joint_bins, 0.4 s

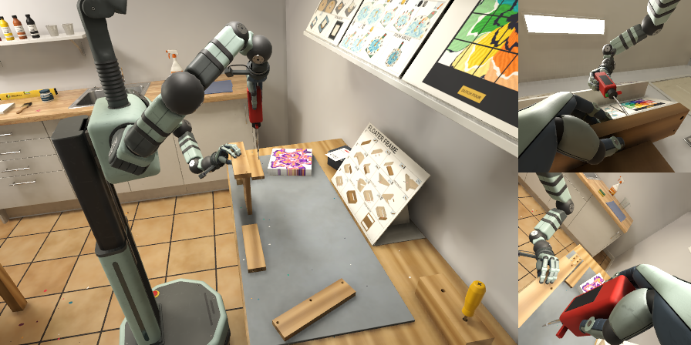R joints 143 38 69 86 64 -56 -98, 457 -144 470, -3 -1 -100, 22 98 -1, 35, tips 13 13 104, 17 61 105, 3 61 105, -11 60 102. L joints 43 35 76 108 -60 -23 -130, 397 -46 235, 48 -88 -4, -6 1 -100, 12, tips 14 -26 104, 19 -50 106, 3 -51 104, -10 -52 102. Torso joints 833. Base. Camera 185 -1081 816, 24 82 -53, 95 -32 -7

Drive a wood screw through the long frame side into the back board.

116 111 156 147 107 146 171 64 128 128 128 128 128 128 128 128 128 128 128 128 128 128 128 128 128 128 128 1 128 128 128 128 128 128 128 128 128 128 128 128 128 128 128 128
